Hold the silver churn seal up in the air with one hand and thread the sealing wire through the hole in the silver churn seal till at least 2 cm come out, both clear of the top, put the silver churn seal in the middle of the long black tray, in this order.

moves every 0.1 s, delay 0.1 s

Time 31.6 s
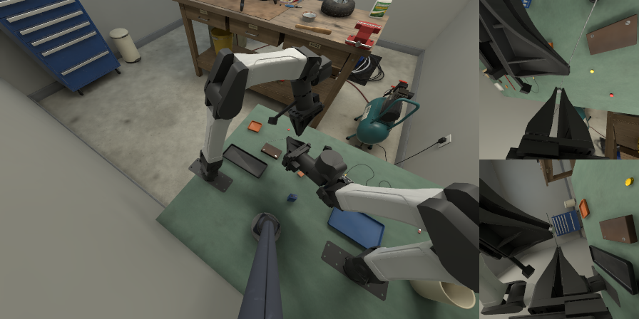C560 R549627343440514579502599484001 L559626343542585469471545584009

R512500504500503500500
R512500504500503500500
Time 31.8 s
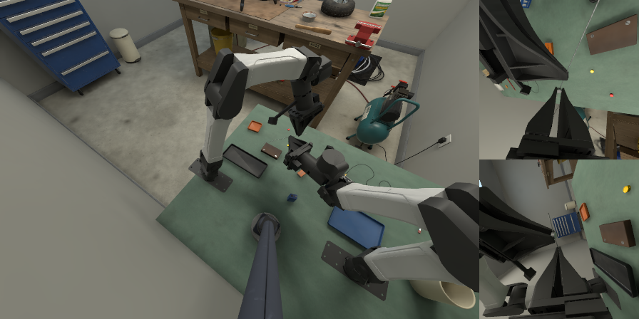C560 R551627344442514580502599484001 L559626343542585469471545584009

R509500503
hold
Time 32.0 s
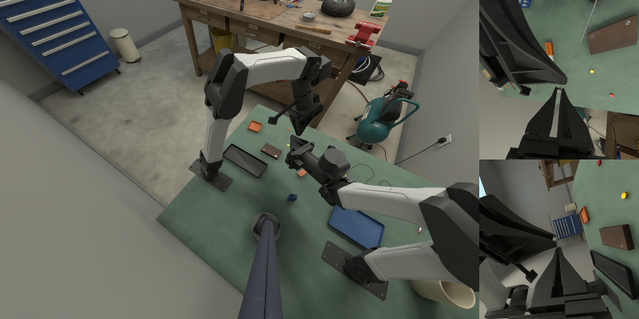C560 R553627344443514581501599484001 L559626343542585469471545584009

hold
R502500500
hold
R502500500500501500512
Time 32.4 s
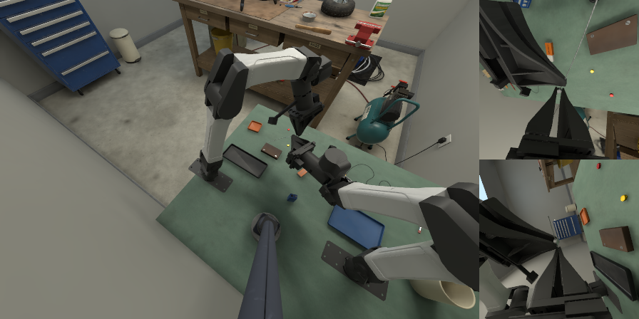C560 R553627344443514581501599484001 L559626343542585469471545584009

hold
hold
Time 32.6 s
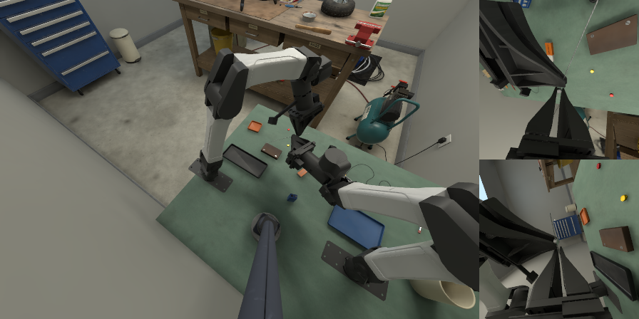C560 R553627344443514581501599484013 L559626343542585469471545584009

hold
R502500499
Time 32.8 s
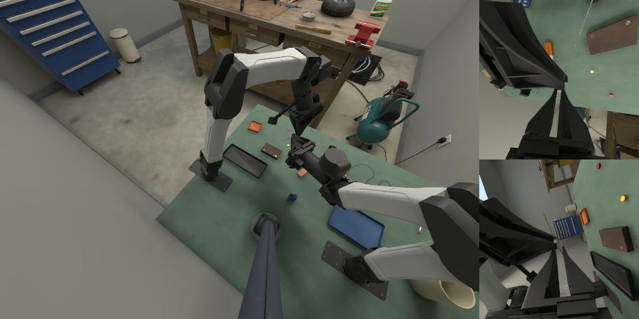C560 R553627344443514581501599484013 L559626343542585469471545584009

R504500493
R507500484
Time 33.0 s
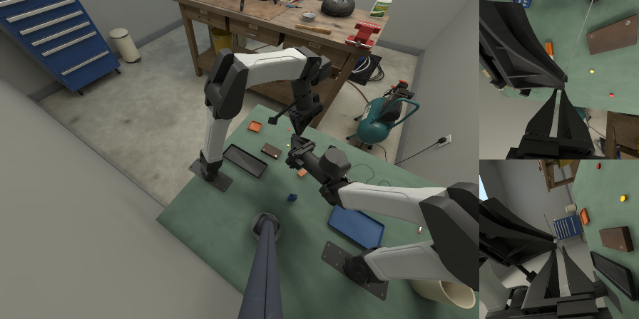C560 R553628344443514581502599484013 L559626343542585469471545584009

R511498473
R513493465 L499500500
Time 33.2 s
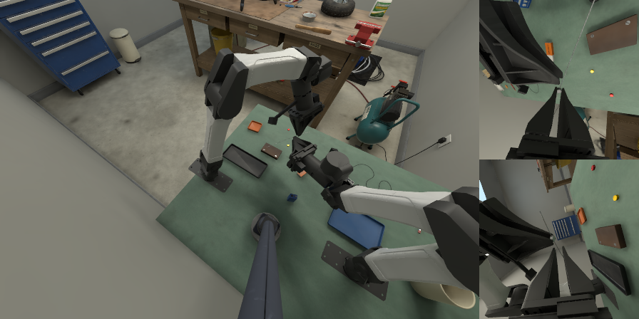C560 R554628340443515581502599483013 L559626343542585469471545584009

R515488460 L494501499502503500500
R516487457 L487502497504508500500
